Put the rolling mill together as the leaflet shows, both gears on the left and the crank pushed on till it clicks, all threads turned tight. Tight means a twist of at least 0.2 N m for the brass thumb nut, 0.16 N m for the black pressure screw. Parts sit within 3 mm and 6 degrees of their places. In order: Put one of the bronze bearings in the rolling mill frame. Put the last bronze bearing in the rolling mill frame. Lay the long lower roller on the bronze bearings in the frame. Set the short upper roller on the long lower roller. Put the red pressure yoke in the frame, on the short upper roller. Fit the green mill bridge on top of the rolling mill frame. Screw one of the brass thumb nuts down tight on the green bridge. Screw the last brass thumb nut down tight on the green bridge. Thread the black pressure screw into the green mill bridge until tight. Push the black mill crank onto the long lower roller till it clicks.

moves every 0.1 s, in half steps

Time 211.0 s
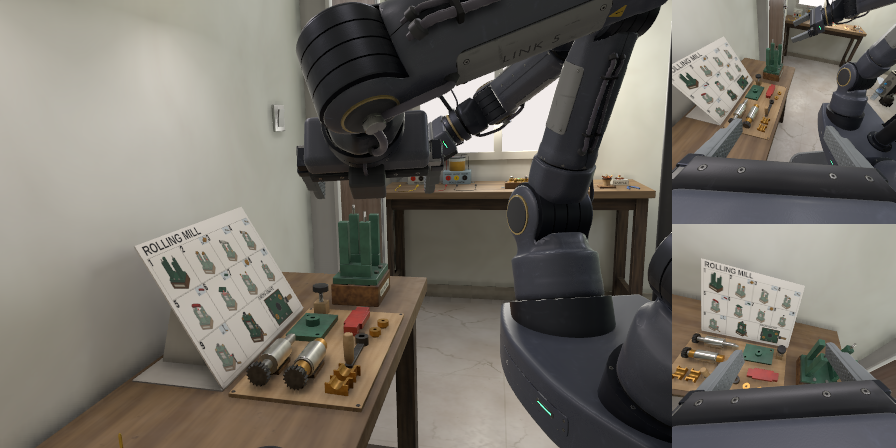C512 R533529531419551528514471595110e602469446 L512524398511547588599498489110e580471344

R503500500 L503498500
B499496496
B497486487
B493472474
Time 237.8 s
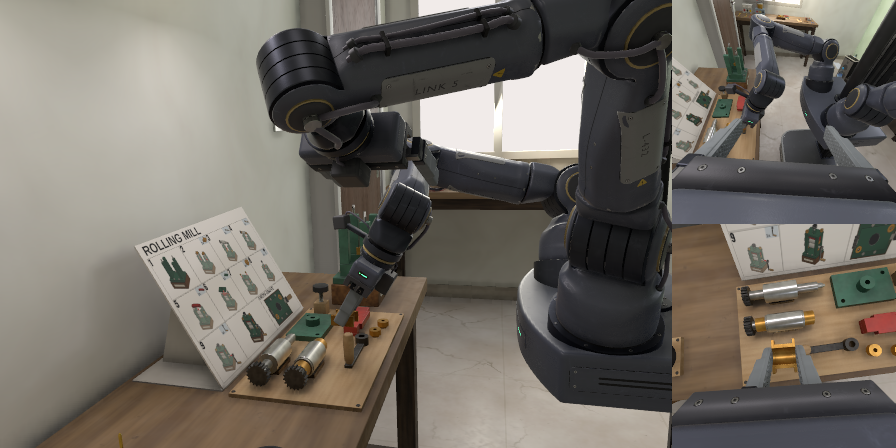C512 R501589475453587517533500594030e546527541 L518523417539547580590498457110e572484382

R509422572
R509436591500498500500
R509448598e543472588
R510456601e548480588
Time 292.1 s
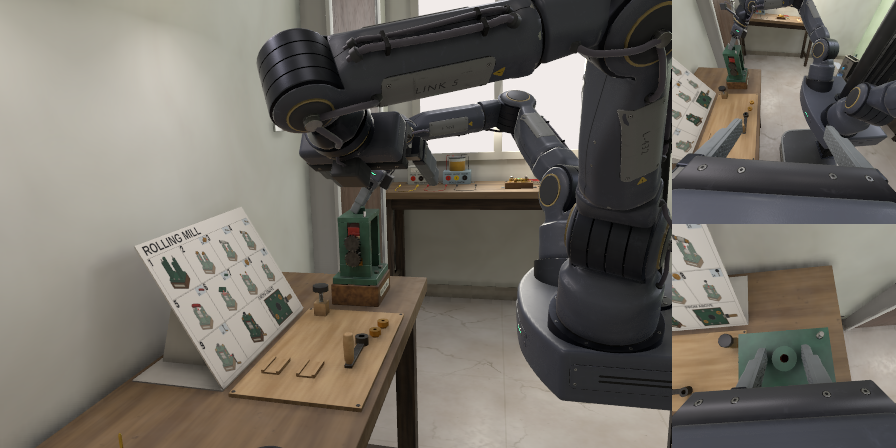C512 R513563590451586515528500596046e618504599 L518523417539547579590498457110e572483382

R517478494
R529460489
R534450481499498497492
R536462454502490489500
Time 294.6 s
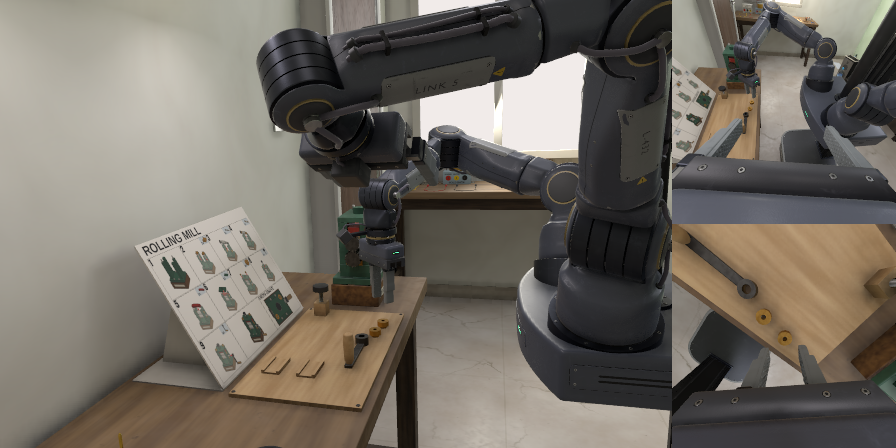C512 R524603529500600500452500588038e572524587 L518523417539547580590498457110e572483382

R501538503
R501552503
R501556503
R502548501e490536501
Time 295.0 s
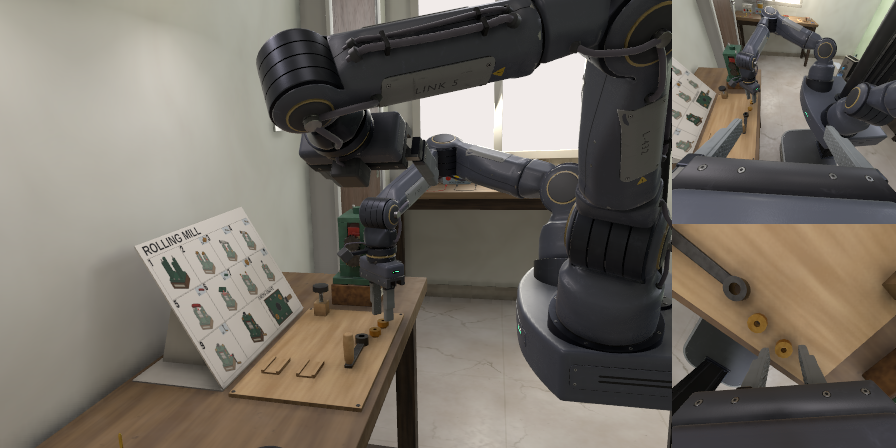C512 R523615529500600500452500588038e570529587 L518523417539547580590498457110e572483382

R502534501
R502516501
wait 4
R502500501500500500485
hold
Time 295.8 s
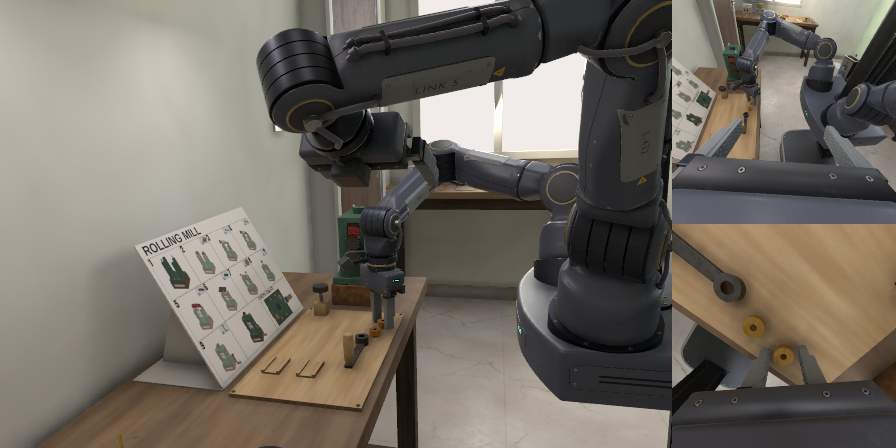C512 R523618529500600500452500588038e569533587 L518523417539547580590498457110e572483382

hold
hold
hold
hold
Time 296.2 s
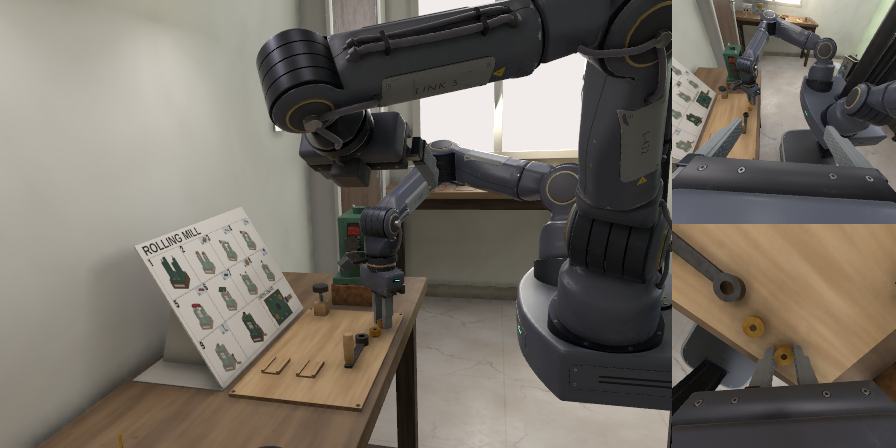C512 R523618529500600500452500588025e569533587 L518523417539547580590498457110e572483382

R503498499499500502496
hold
R502498501
hold
hold
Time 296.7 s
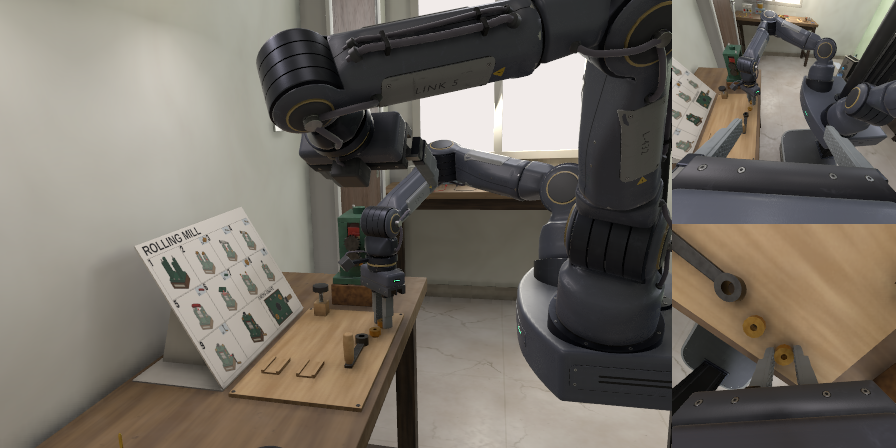C512 R524618529499600500452500588025e570533587 L518523417539547580590498457110e572483382

R501474503500498500500
R500446507500494500500
R499420518500482500500
R498406531501468498500
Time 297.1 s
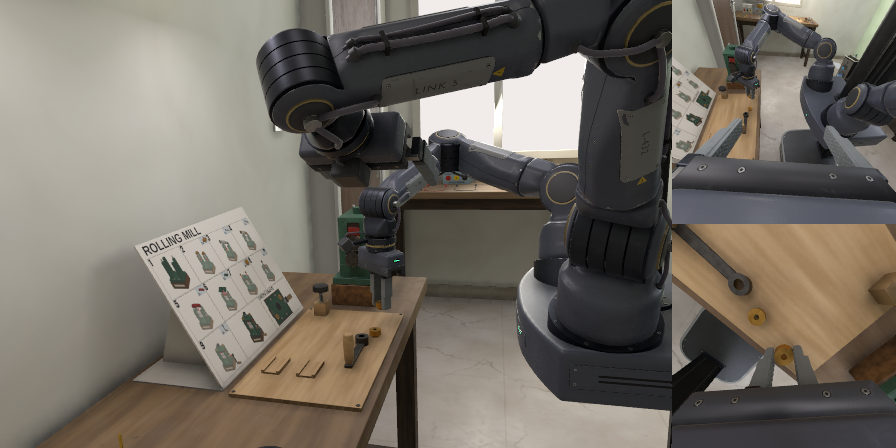C512 R523605532499600500444500583025e573527588 L518523417539547580590498457110e572483382

R495402541501464498500e538458515
R492402549500462500500e539466516
R493408556500462500500e539470516
R493412559500462500500e535472511
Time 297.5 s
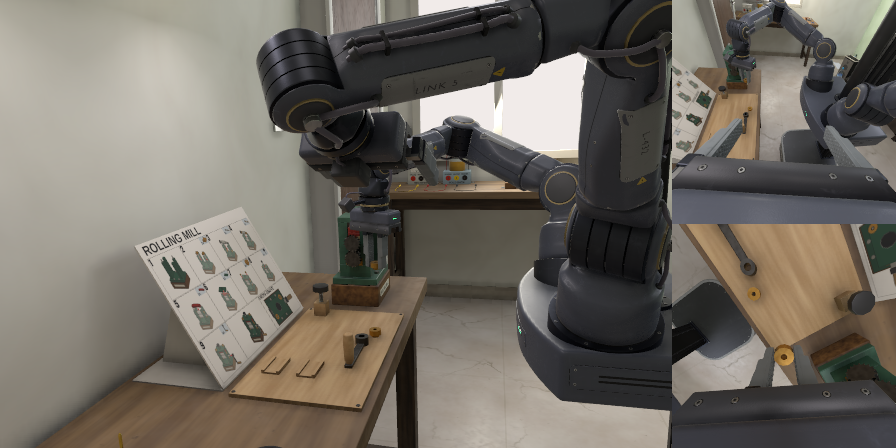C512 R521585543499600500423500564025e581518592 L518523417539547580590498457110e572483382

R493412563500462500500e533474510
R492414565501462498500
R490416568501462498500
R490422573500462500500
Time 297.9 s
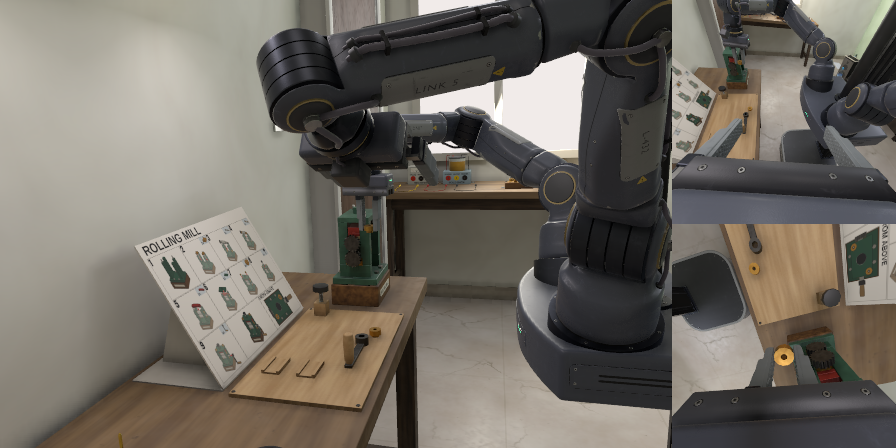C512 R519567557500600500408500540025e588513593 L518523417539547580590498457110e572483382

R488428579502462501500
R490434584502460501500
R488446591500460500500
R486460594500462500500
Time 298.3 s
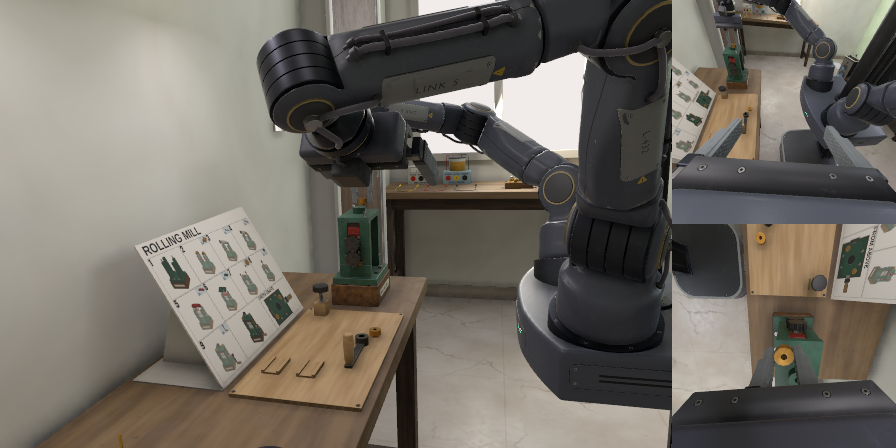C512 R516554576500600499401500512025e591510594 L518523417539547580590498457110e572483382

R484474602503462499500e496498495
R486490603503462499500e490502494
R484504602502462501500
R486518594502466501500
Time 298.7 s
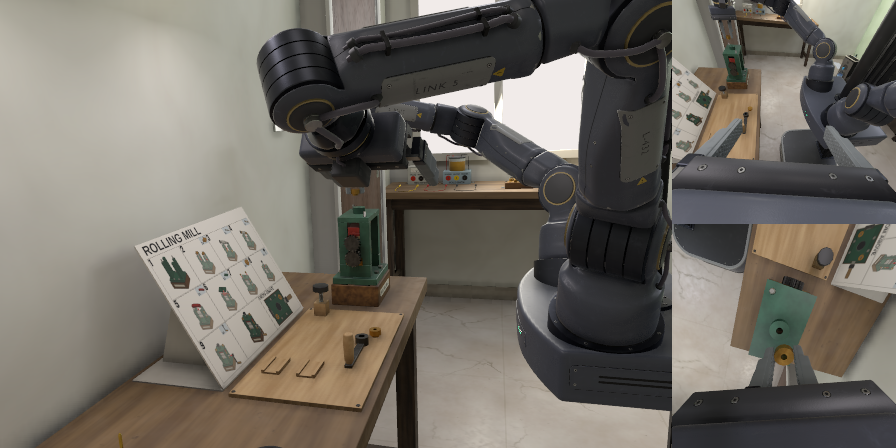C512 R512553597500600500401500485025e589512593 L518523417538547580591498458110e572483382

R492526565502476501500
R497526533502488501500
R499518513
hold
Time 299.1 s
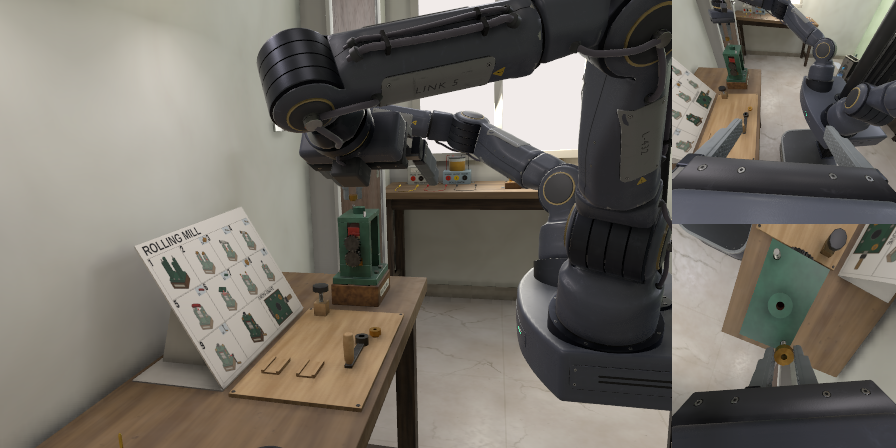C512 R511557605500600500403500477025e587516594 L518523417538547579590498457110e572483382

hold
hold
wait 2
R504500498
R505502496
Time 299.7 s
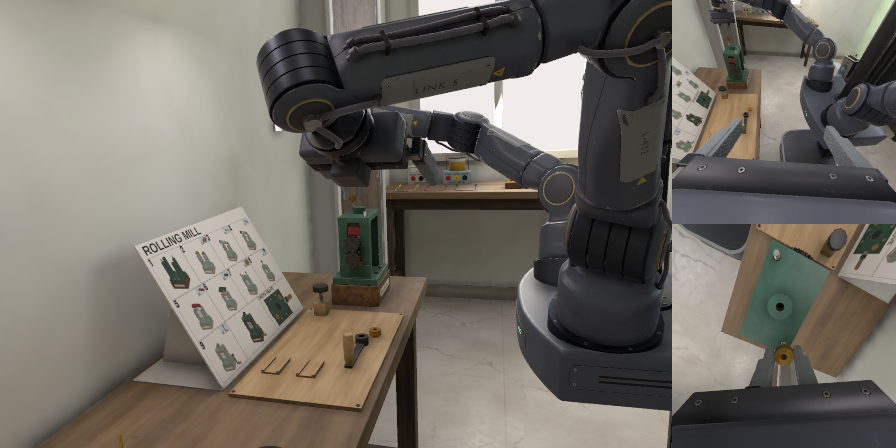C512 R511558604500600500403500477025e587516594 L518523417539547579590498457110e572483382

R504504498498500499500
R504506498
R503510499
R503510499
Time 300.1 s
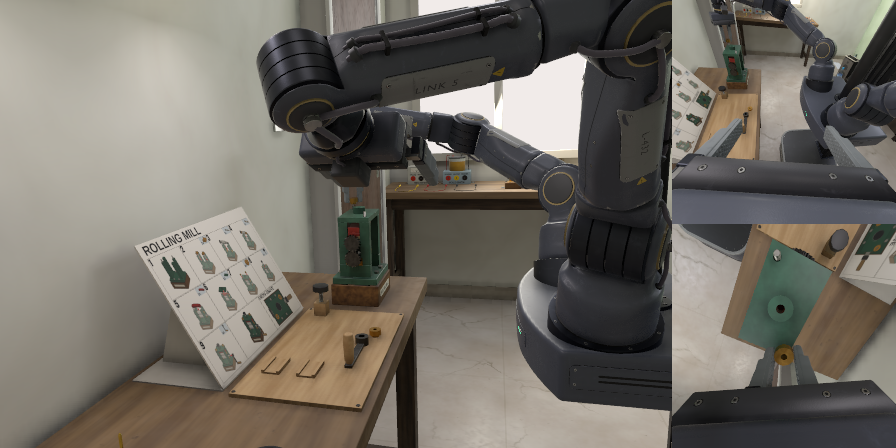C512 R512560604500600500403500477025e588516595 L518523417539547579590498457110e572483382

R503510499
R503510499
R503510499
R503508499
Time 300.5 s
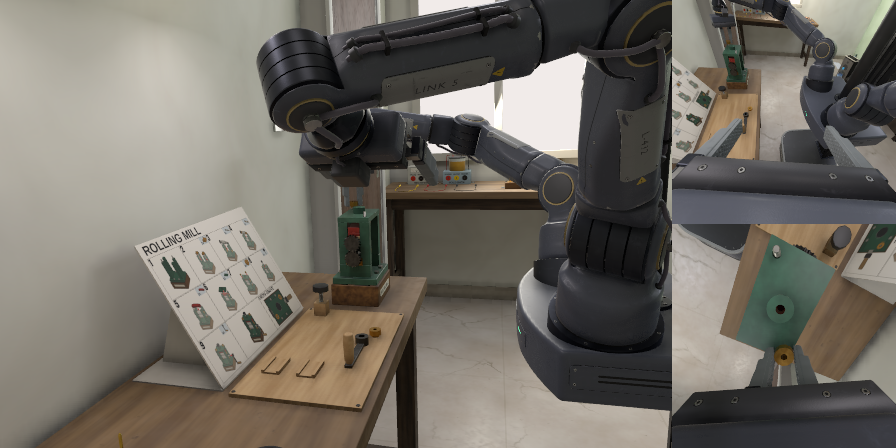C512 R512562604500600500403500477025e588517595 L518523417539547579590498457110e572483382

hold
hold
R501500498500544500500
R503500499500588500500
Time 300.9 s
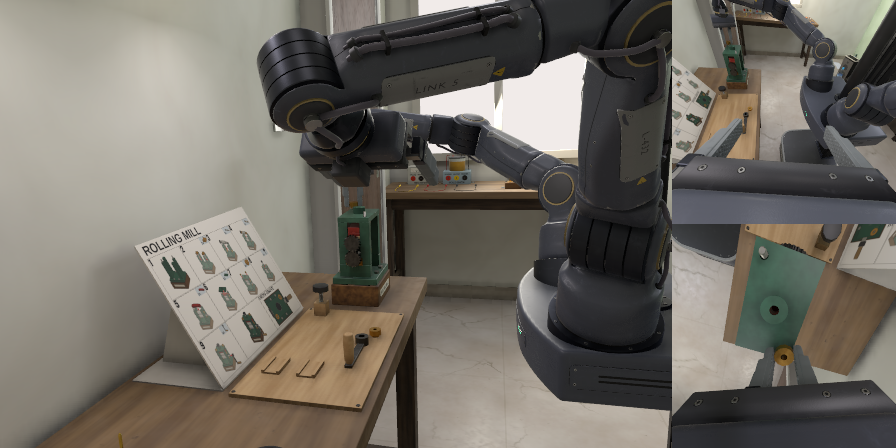C512 R512562604500600500400500499024e588517595 L518523417539547579590498457110e572483382

R503500499500606500500
R503500499502606501500
R503502499502606501500
R503500499500606500500
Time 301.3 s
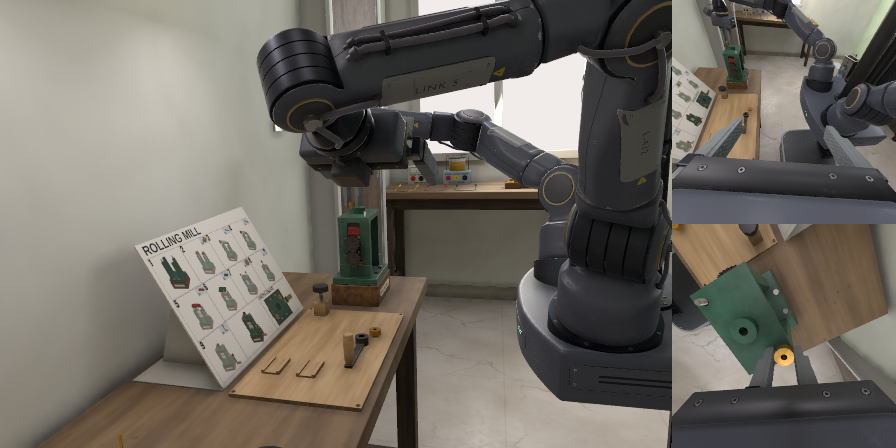C512 R511562604500600500429500570024e589515595 L518523417539547579590498457110e572483382

R503500499500606500500e498498499
R504500498500606500500
R504500498500606500500
R504502498500606500500
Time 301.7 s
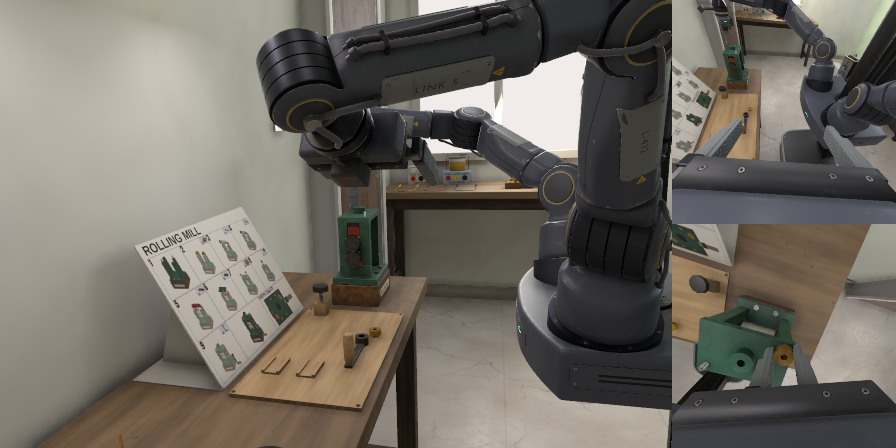C512 R511562604500600500500500600024e589513594 L518523417539547579590498457110e572483382

R504502498500606500500
R504502498501606498500
R504502498501608498500
R504502498500608500500
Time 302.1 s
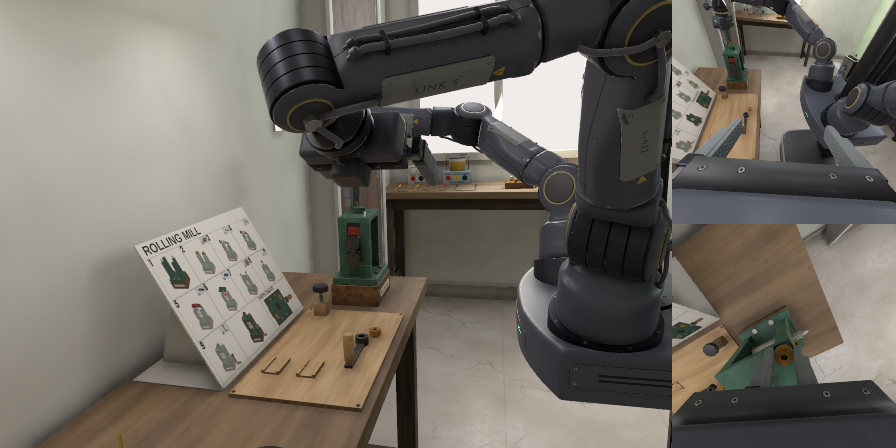C512 R512562604500600500571499570024e589510593 L518523417539547579590498457110e572483382

R504502498500606500500
R504502498501606498500
R504502498501608498500
R504502498500606500500
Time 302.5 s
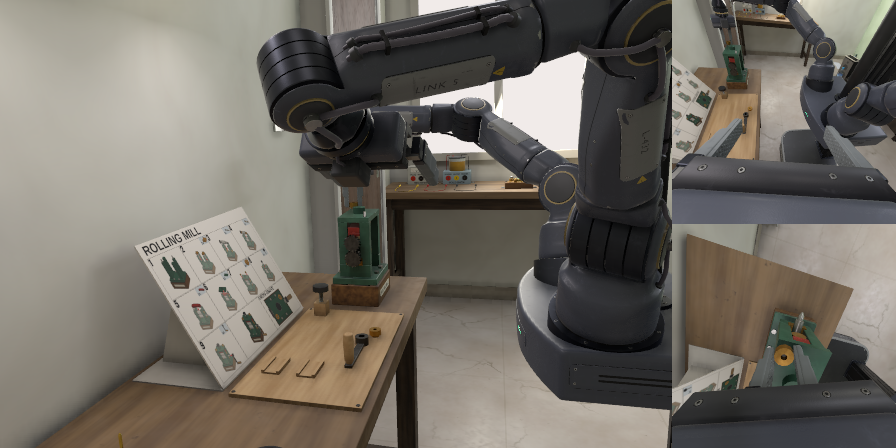C512 R512562604501600501600499498024e589508591 L518523417539547579590498457110e572483382

R504502498498606499500e496498495
R504502498498606499500
R504502498500604500500
R502502497500606500500
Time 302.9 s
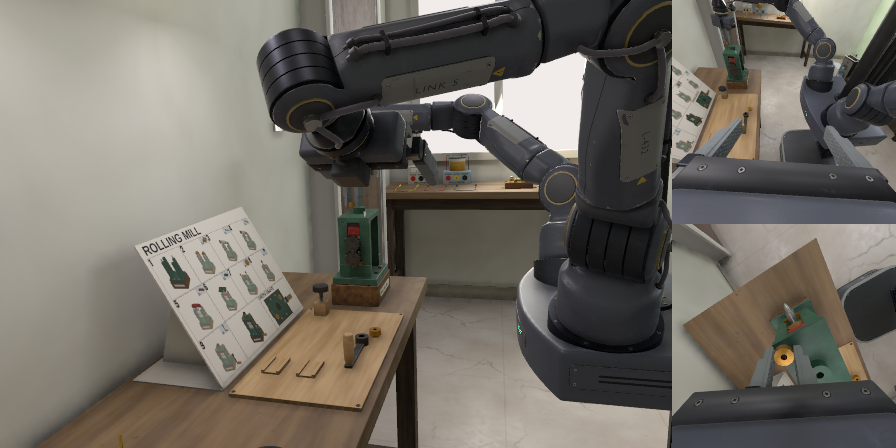C512 R512562604500600500569500428024e589506590 L518523417539547579590498457110e572483382

R502502497498606499500
R502502497498600499500
R502500497500564500500
R504500498500524500500
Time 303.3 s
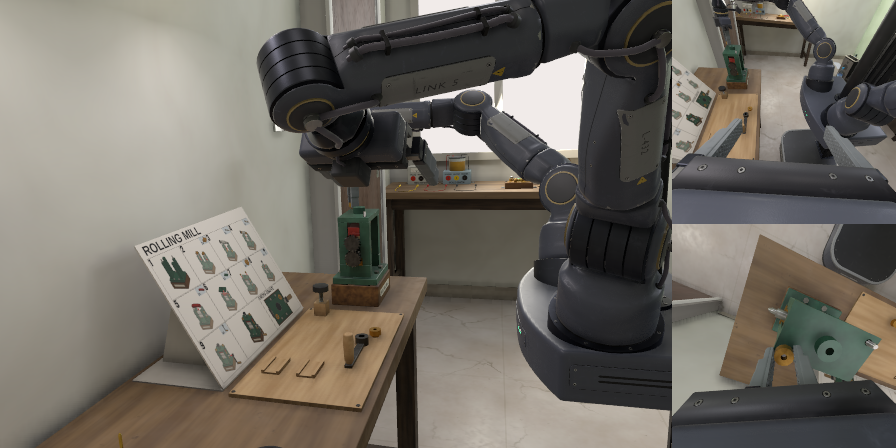C512 R512562604500600500519500402024e588504588 L518523417539547579590498457110e572483382

hold
hold
R503498499500500500500
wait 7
R503498499500500500510
R503498499500500500508
hold
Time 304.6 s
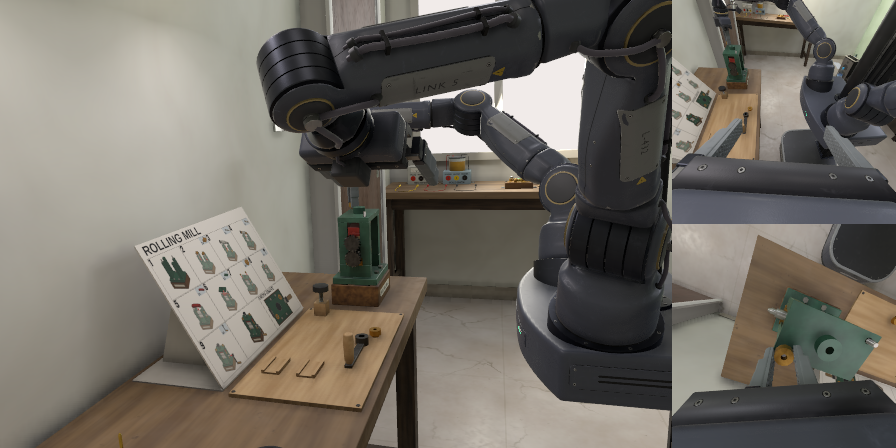C512 R512562604500600500518500402024e588503588 L518523417539547579590498457110e572483382

hold
hold
hold
R502500501500490500500
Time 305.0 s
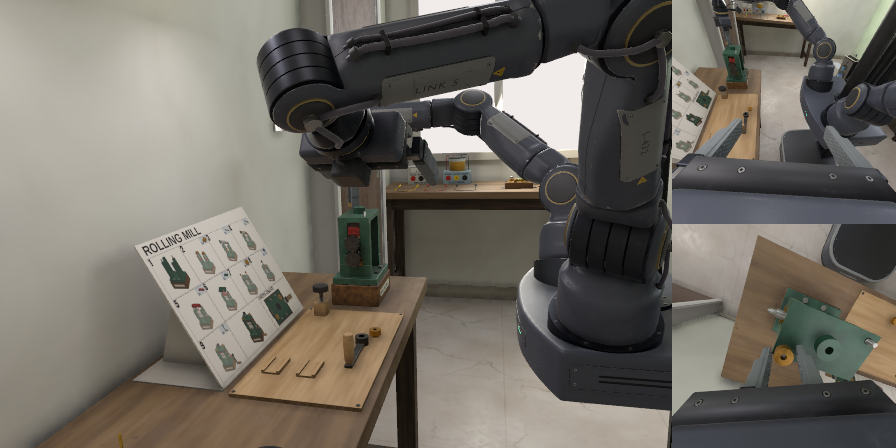C512 R512562604500600500519500402032e588503588 L518523417539547579590498457110e572483382

R503500499500448500500
R501502498498410499500
R501500498498394499500
R503500499500390500500
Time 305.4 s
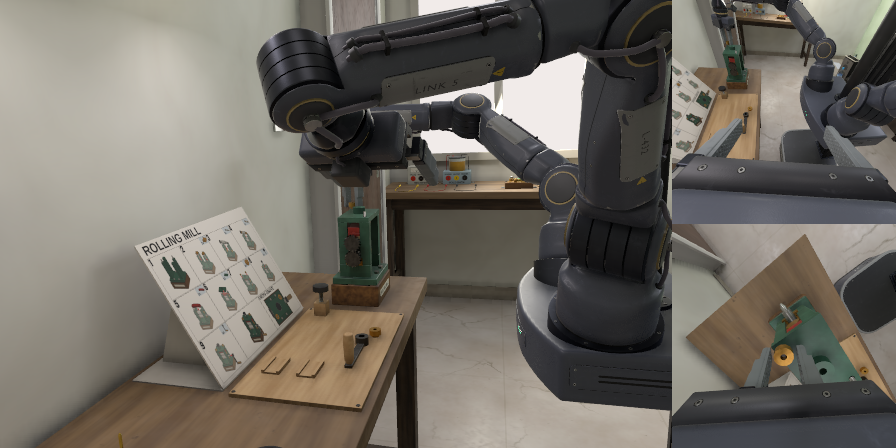C512 R512563604501600499574499433032e588506589 L518523417539547579590498457110e572483382

R503498499499388502500
R503498499500388500500
R503500499500390500500
R503500499500392500500
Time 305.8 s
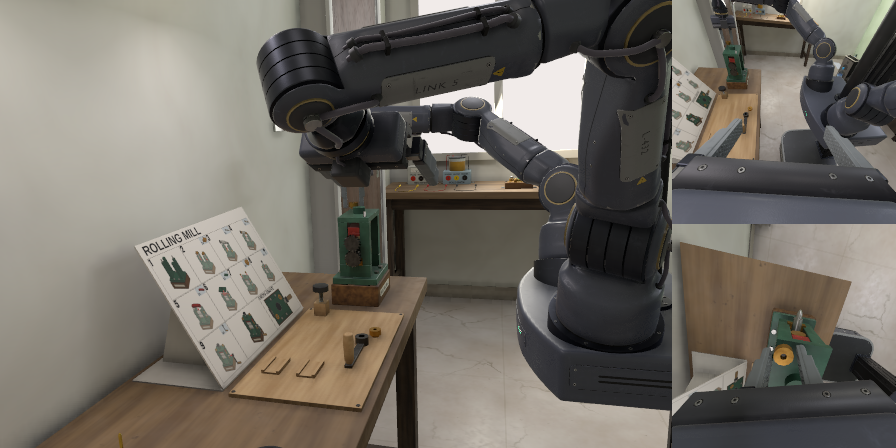C512 R512563604501600500599499510032e588508590 L518523417539547579590498457110e572483382

R502498501499392502500
R502498501499390502500
R503500499500388500500
R503500499500390500500e497518510
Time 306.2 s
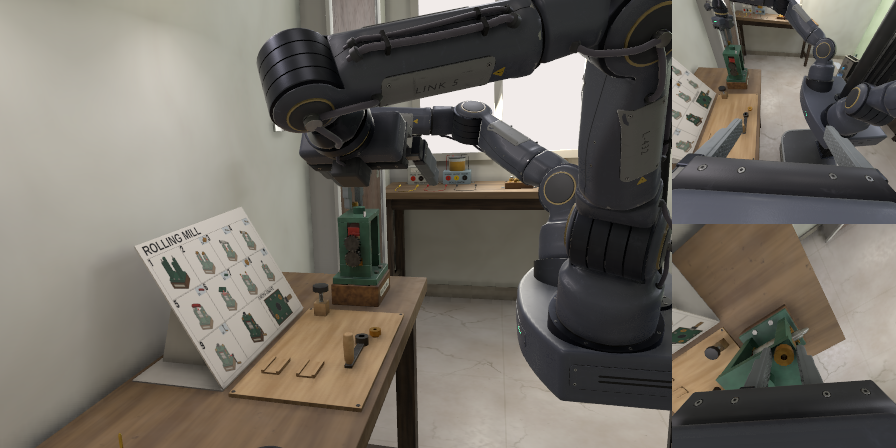C512 R512563604501600500561499579032e589510592 L518523417539547579590498457110e572483382

R501498498500390500500
R502498501500388500500
R503498499500388500500
R503500499500390500500
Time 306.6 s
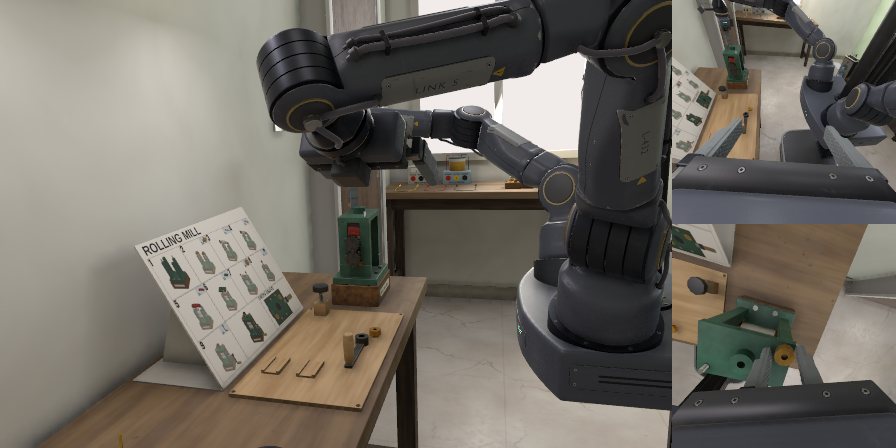C512 R512563604500600501483499598032e589513594 L518523417539547579590498457110e572483382

R501498498498390499500
R502498501498390499500
R501498498499390502500
R503500499499392502500
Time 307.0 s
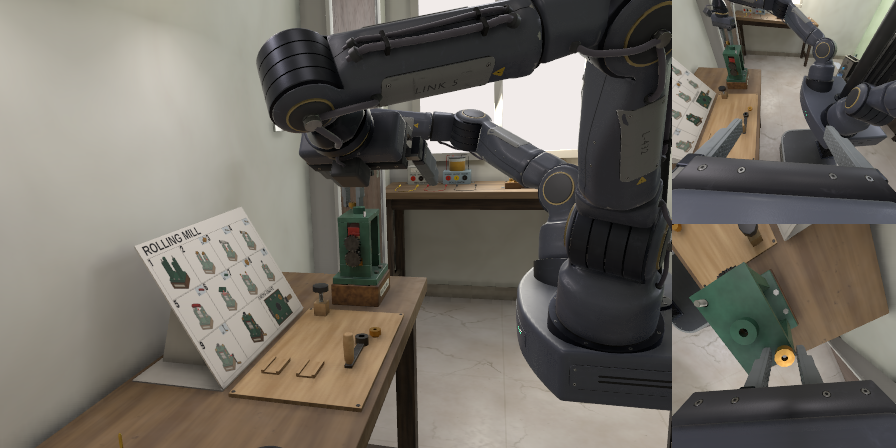C512 R512563604500600500416500555032e589515595 L518523417539547579590498457110e572483382

R503498499500388500500
R502498501500388500500
R503498499500390500500
R503500499500390500500
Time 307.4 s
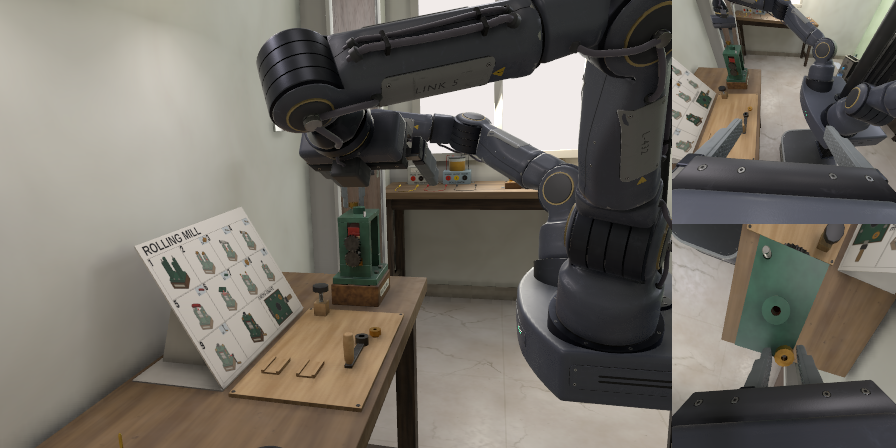C512 R512563604500600500403500476032e589516596 L518523417539547579590498457110e572483382

R501500498500390500500e492518505
R502500501500388500500
R503498499498390499500
R503498499500402500500
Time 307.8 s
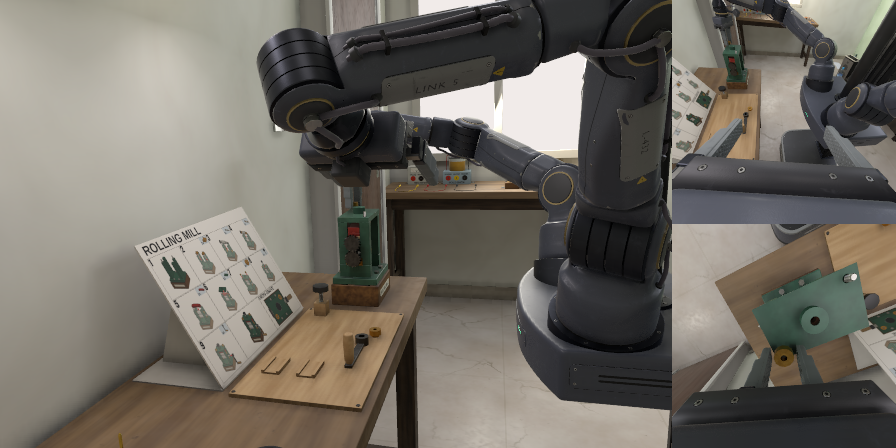C512 R512563604500600499451499413032e588519596 L518523417539547579590498457110e572483382

R501498498500440500500
R503498499500478500500
hold
R502498501500500500490
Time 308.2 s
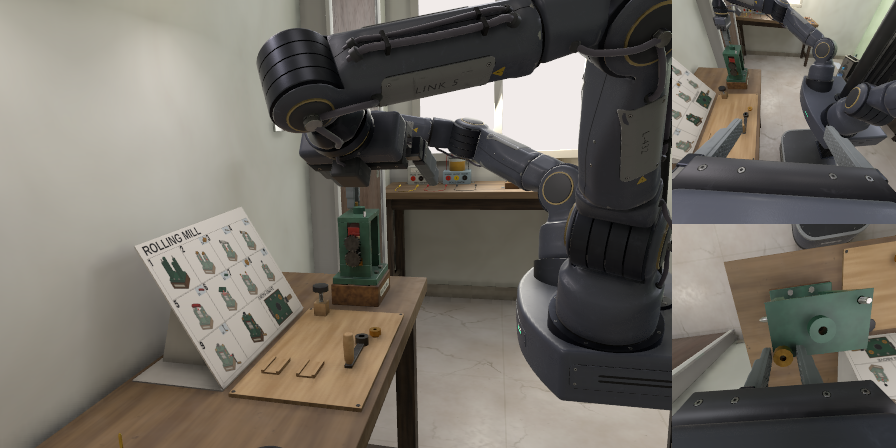C512 R512563604500600499468499405032e588520597 L518523417539547579590498457110e572483382

hold
R503500499
hold
hold
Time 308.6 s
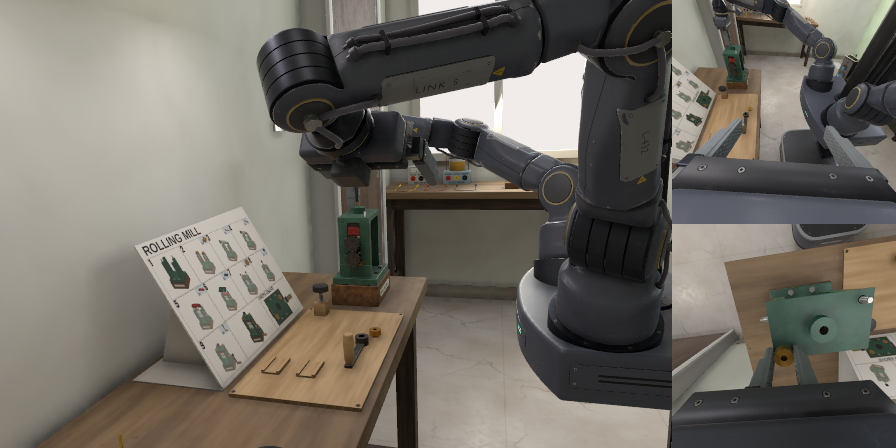C512 R512563604501600499467500405025e588520596 L518523417539547579590498457110e572483382

R501498498500500500496
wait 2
R501498498500512500500
R501498498500550500500
R501498498500590500500
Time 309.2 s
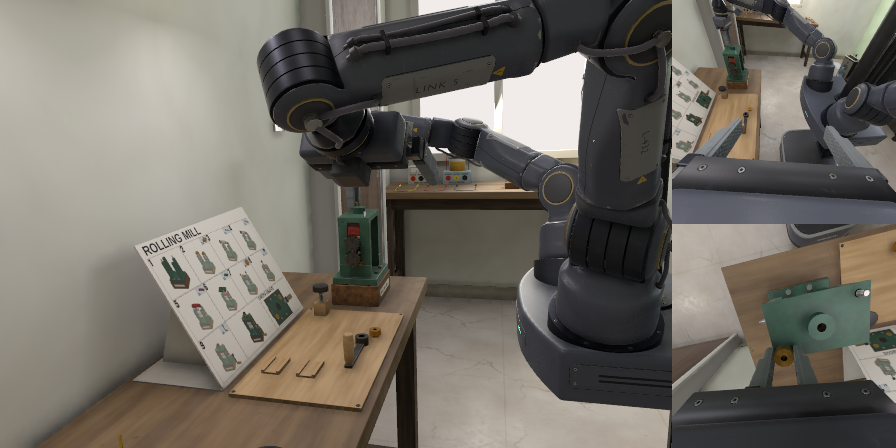C512 R512563604501600499453500412024e588519596 L518523417539547579590498457110e572483382

R501498498502608501500
R501498498502612501500
R503498499500610500500
R503498499500610500500
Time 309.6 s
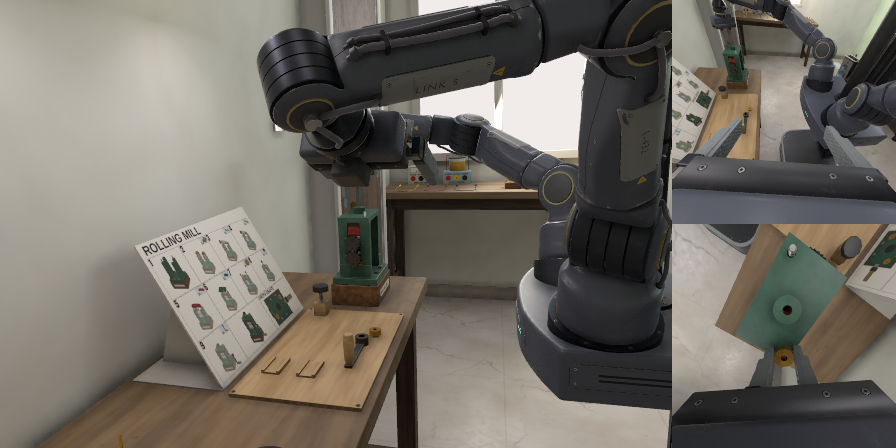C512 R512563604500600500404500474024e588517596 L518523417539547579590498457110e572483382

R503498499500610500500e499498497
R503498499500612500500
R503498499500610500500
R503498499500612500500
